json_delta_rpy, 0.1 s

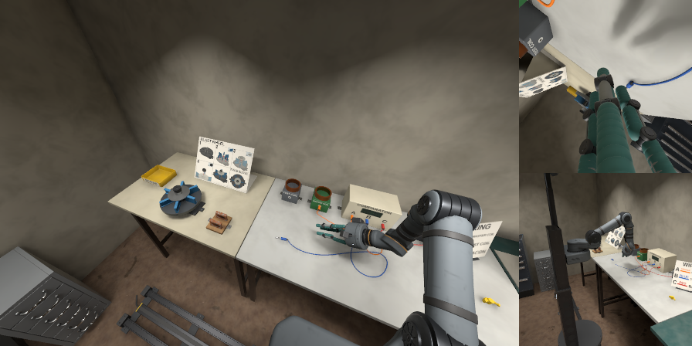R 564 100 97, 27 77 -58, -19 -54 -82, 27. Base. Camera 19 200 842, 71 29 -64, 37 -93 0

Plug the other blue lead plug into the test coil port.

{"arm": {"position": {"x": -10.7, "y": 14.9, "z": -3.1}, "rotation": {"roll": 0.0, "pitch": -0.1, "yaw": 4.1}}}
